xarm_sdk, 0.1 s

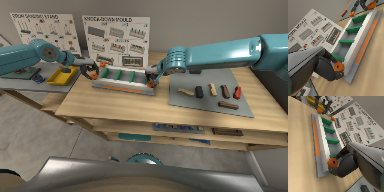R 522 -8 897, -1 0 -100, 79 61 -1, 16, tips 14 25 124, 15 68 125, 6 44 64. L 557 326 898, 0 0 -100, -84 53 0, 17, tips 16 -25 124, 15 -69 125, 6 -45 63. Base. Camera 165 5 1290, 57 4 -82, 7 -100 0
right.set_servo_cartesian([521.9, -7.9, 897.3, -179.6, 0.0, 127.9])
right.set_gripper_position(143)
right.move_thumb(14.0, 25.0, 123.8)
right.move_index(14.6, 68.3, 124.8)
right.move_middle(6.5, 44.1, 63.7)
left.set_servo_cartesian([557.3, 325.9, 898.3, 179.9, 0.2, -122.3])
left.set_gripper_position(154)
left.move_thumb(16.0, -24.6, 124.0)
left.move_index(14.7, -69.0, 125.4)
left.move_middle(6.3, -44.9, 62.7)
base.move(0.0, 0.0, 0.0)

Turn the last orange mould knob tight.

right.set_servo_cartesian([521.0, -5.3, 898.3, -180.3, 0.0, 107.3])
right.set_gripper_position(13)
right.move_thumb(19.7, 44.3, 118.6)
right.move_index(17.7, 51.4, 119.8)
right.move_middle(6.5, 44.5, 63.1)
left.set_servo_cartesian([557.1, 324.1, 898.5, 179.9, -0.1, -142.1])
left.set_gripper_position(23)
left.move_thumb(18.3, -42.1, 119.6)
left.move_index(17.6, -51.4, 120.3)
left.move_middle(6.3, -44.8, 63.1)
base.move(0.0, 0.1, 0.0)
